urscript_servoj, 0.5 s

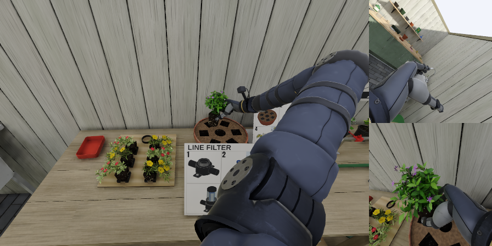R joints 29 113 -85 83 47 30 117, 346 -704 233, 57 43 -69, 60 -80 0, 35, tips 15 12 125, 15 79 125, 6 45 62, -11 43 56, -22 42 51. L joints 31 24 5 142 15 -75 104, 521 242 552, 79 -61 6, -61 -79 -10, 96, tips 15 12 123, 21 -106 124, 4 -106 125, -13 -107 122, -28 -104 102. Torso joints 769. Base. Head -55 38. Camera 100 -71 693, 45 -64 -62, -82 -58 0
servoj([0.5117, 1.9790, -1.4889, 1.4423, 0.8284, 0.5293, 2.0417]) # right
rq_move(161) # right
set_thumb([0.015, 0.012, 0.125]) # right
set_index([0.015, 0.079, 0.125]) # right
set_middle([0.006, 0.045, 0.062]) # right
set_ring([-0.011, 0.043, 0.056]) # right
set_little([-0.022, 0.042, 0.051]) # right
servoj([0.5406, 0.4131, 0.0792, 2.4806, 0.2660, -1.3176, 1.8125]) # left
rq_move(0) # left
set_thumb([0.015, 0.012, 0.123]) # left
set_index([0.021, -0.106, 0.124]) # left
set_middle([0.004, -0.106, 0.125]) # left
set_ring([-0.013, -0.107, 0.122]) # left
set_little([-0.028, -0.104, 0.102]) # left
set_torso([0.769])
set_base([0.000, 0.000, 0.0000])
set_head([-0.9580, 0.6636])

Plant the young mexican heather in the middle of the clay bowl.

servoj([0.5383, 1.9157, -1.6531, 1.2909, 0.8803, 0.6908, 1.9999]) # right
rq_move(201) # right
set_thumb([0.017, 0.030, 0.122]) # right
set_index([0.017, 0.061, 0.122]) # right
set_ring([-0.010, 0.043, 0.056]) # right
set_little([-0.021, 0.041, 0.052]) # right
servoj([0.5381, 0.4147, 0.0833, 2.4813, 0.2689, -1.3162, 1.8124]) # left
set_base([0.000, 0.000, -0.0001])
set_head([-0.9559, 0.6636])
